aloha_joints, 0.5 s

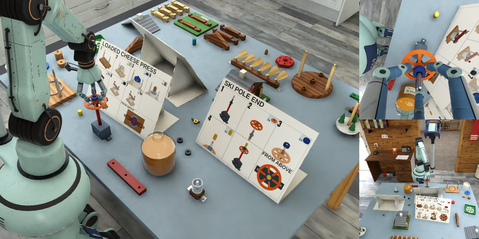R joints -25 0 138 -6 37 36, 262 125 213, 0 -1 -100, 99 -11 0, 37, tips 0 -26 146, 24 13 146, -23 13 146. Torso joints 286. Base. Camera -300 -893 1169, 51 50 -70, 70 -72 0
[-0.443, -0.008, 2.404, -0.103, 0.638, 0.631, 0.26, 0.000, -0.026, 0.146, 0.024, 0.013, 0.146, -0.023, 0.013, 0.146, 0.286, 0.000, 0.000, 0.000]

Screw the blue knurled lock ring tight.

[-0.438, -0.009, 2.406, -0.099, 0.633, -0.544, 0.26, 0.000, -0.026, 0.146, 0.024, 0.013, 0.146, -0.023, 0.013, 0.146, 0.286, 0.000, 0.000, 0.000]
